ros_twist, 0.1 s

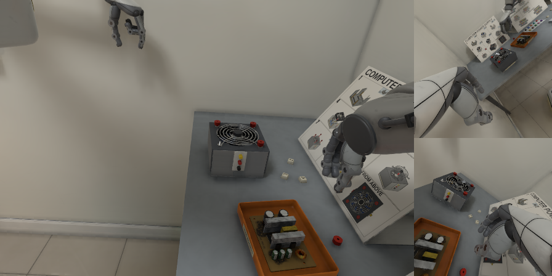R 483 -401 131, 4 2 -100, 82 56 4, 28, tips 15 28 135, 25 73 136, 7 72 135, -11 44 72. L 497 254 272, 0 0 -100, -56 83 0, 31, tips 13 -18 134, 16 -84 136, 7 -47 80, -11 -43 71. Base. Camera -1 -447 438, 69 52 -50, 63 -77 7

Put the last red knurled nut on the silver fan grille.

right_twist: {linear: {x: -0.032, y: -0.065, z: -0.016}, angular: {x: 0.02, y: 0.01, z: 0.37}}
right_gripper: {position: 0.029}
right_thumb: {thumb_x: 0.000, thumb_y: 0.000, thumb_z: 0.000}
right_index: {index_x: 0.000, index_y: 0.000, index_z: 0.000}
right_middle: {middle_x: 0.000, middle_y: 0.000, middle_z: 0.000}
right_ring: {ring_x: 0.000, ring_y: 0.000, ring_z: 0.000}
left_twist: {linear: {x: 0.000, y: 0.000, z: 0.000}, angular: {x: 0.00, y: 0.00, z: 0.00}}
left_gripper: {position: 0.031}
left_thumb: {thumb_x: 0.000, thumb_y: 0.000, thumb_z: 0.000}
left_index: {index_x: 0.000, index_y: 0.000, index_z: 0.000}
left_middle: {middle_x: 0.000, middle_y: 0.000, middle_z: 0.000}
left_ring: {ring_x: 0.000, ring_y: 0.000, ring_z: 0.000}
cmd_vel: {linear: {x: 0.000, y: 0.000}, angular: {z: 0.00}}
